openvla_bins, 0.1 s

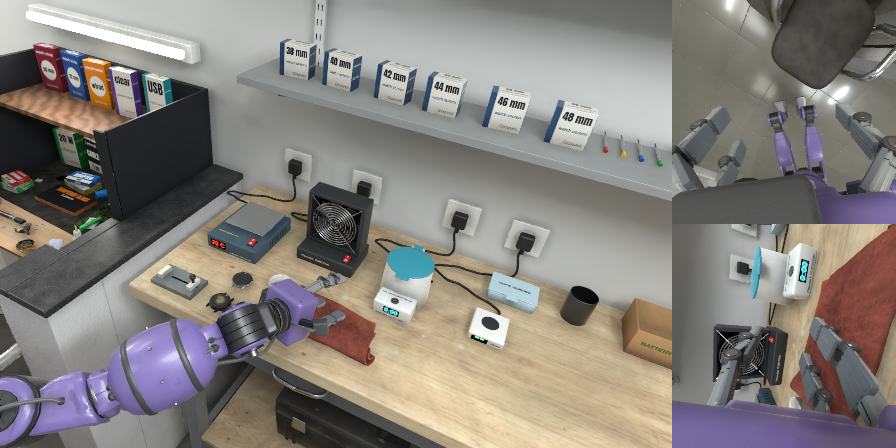R -9 145 946, 57 -10 82, -30 90 32, 60. L -1128 67 845, -9 81 58, 94 -12 32, 128. Camera 1621, 9 -81 -58

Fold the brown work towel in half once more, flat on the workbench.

127 123 122 127 128 130 120 128 128 128 128 128 128 255
